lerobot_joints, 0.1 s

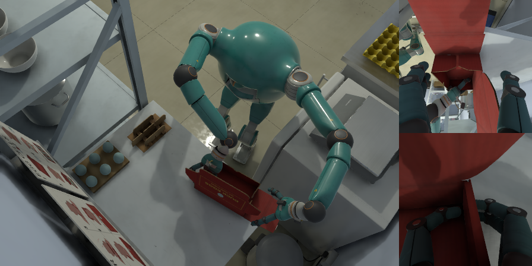R joints 143 21 -110 82 -115 71 15, 652 80 14, 76 -12 -63, -9 -99 8, 15, tips 0 -16 129, 12 16 130, -12 16 131. L joints 128 81 -97 56 -37 88 -1, 615 354 96, 5 -58 -81, 100 -1 7, 126, tips 0 75 145, 12 -74 146, -12 -74 146. Torso joints 329. Base. Camera 1053 287 1376, -40 -21 -89, -53 84 4
{"right_j1.pos": 143.3, "right_j2.pos": 20.8, "right_j3.pos": -110.2, "right_j4.pos": 81.6, "right_j5.pos": -115.3, "right_j6.pos": 70.6, "right_j7.pos": 14.9, "right_grip.pos": 12, "right_thumb_x.pos": 0.0, "right_thumb_y.pos": -15.7, "right_thumb_z.pos": 128.5, "right_index_x.pos": 11.5, "right_index_y.pos": 15.5, "right_index_z.pos": 130.4, "right_middle_x.pos": -11.5, "right_middle_y.pos": 16.4, "right_middle_z.pos": 130.8, "left_j1.pos": 128.1, "left_j2.pos": 81.0, "left_j3.pos": -96.7, "left_j4.pos": 55.8, "left_j5.pos": -37.2, "left_j6.pos": 88.3, "left_j7.pos": -0.6, "left_grip.pos": 100, "left_thumb_x.pos": 0.0, "left_thumb_y.pos": 75.1, "left_thumb_z.pos": 145.2, "left_index_x.pos": 11.5, "left_index_y.pos": -74.4, "left_index_z.pos": 146.4, "left_middle_x.pos": -11.5, "left_middle_y.pos": -74.4, "left_middle_z.pos": 146.3, "t1.pos": 328.9, "forward.pos": 0.0, "left.pos": 0.0, "turn_left.pos": 0.0}

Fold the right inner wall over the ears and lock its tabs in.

{"right_j1.pos": 143.3, "right_j2.pos": 20.8, "right_j3.pos": -110.3, "right_j4.pos": 81.8, "right_j5.pos": -115.6, "right_j6.pos": 70.6, "right_j7.pos": 15.4, "right_grip.pos": 8, "right_thumb_x.pos": 0.0, "right_thumb_y.pos": -11.7, "right_thumb_z.pos": 129.5, "right_index_x.pos": 11.5, "right_index_y.pos": 15.7, "right_index_z.pos": 129.6, "right_middle_x.pos": -11.5, "right_middle_y.pos": 11.4, "right_middle_z.pos": 130.8, "left_j1.pos": 128.3, "left_j2.pos": 82.4, "left_j3.pos": -96.8, "left_j4.pos": 57.8, "left_j5.pos": -37.7, "left_j6.pos": 87.3, "left_j7.pos": 0.1, "left_grip.pos": 96, "left_thumb_x.pos": 0.0, "left_thumb_y.pos": 67.1, "left_thumb_z.pos": 145.2, "left_index_x.pos": 11.5, "left_index_y.pos": -65.4, "left_index_z.pos": 146.4, "left_middle_x.pos": -11.5, "left_middle_y.pos": -65.4, "left_middle_z.pos": 146.3, "t1.pos": 328.8, "forward.pos": 0.1, "left.pos": 0.0, "turn_left.pos": 0.0}
